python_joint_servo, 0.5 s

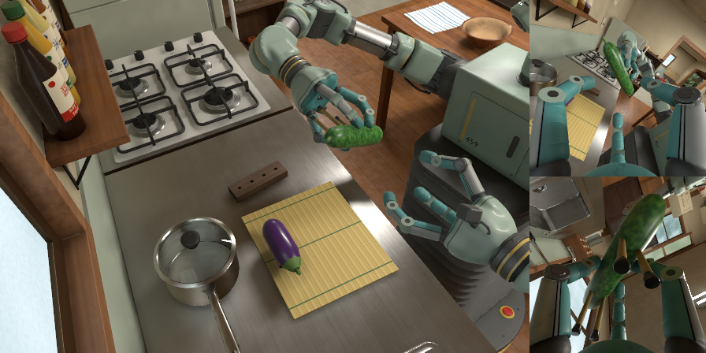R joints -55 138 75 85 -19 69 58, 490 -54 1263, -8 96 -25, -60 16 79, 44, tips 0 -35 147, 23 16 145, -22 16 145. L joints 85 41 -42 85 -63 78 -88, 515 103 1274, 0 -100 -5, -47 -5 88, 74, tips 0 45 146, 39 -22 146, -39 -23 146. Torso joints 278. Base. Camera 898 358 1770, -32 -60 -73, -83 55 -9
right.servo_j([-0.966, 2.402, 1.305, 1.484, -0.337, 1.199, 1.016])
right.gripper.move(0.044)
right.move_thumb(0.000, -0.035, 0.147)
right.move_index(0.023, 0.016, 0.145)
right.move_middle(-0.022, 0.016, 0.145)
left.servo_j([1.483, 0.715, -0.731, 1.480, -1.099, 1.357, -1.544])
left.gripper.move(0.074)
left.move_thumb(0.000, 0.045, 0.146)
left.move_index(0.039, -0.022, 0.146)
left.move_middle(-0.039, -0.023, 0.146)
torso.move(0.278)
base.move(0.000, 0.000, 0.000)

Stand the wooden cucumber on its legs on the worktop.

right.servo_j([-1.032, 2.497, 1.401, 1.513, -0.038, 0.837, 1.119])
right.gripper.move(0.030)
right.move_thumb(0.000, -0.027, 0.145)
right.move_index(0.020, 0.011, 0.144)
right.move_middle(-0.018, 0.011, 0.144)
left.servo_j([1.527, 0.576, -0.755, 1.476, -1.147, 1.211, -1.453])
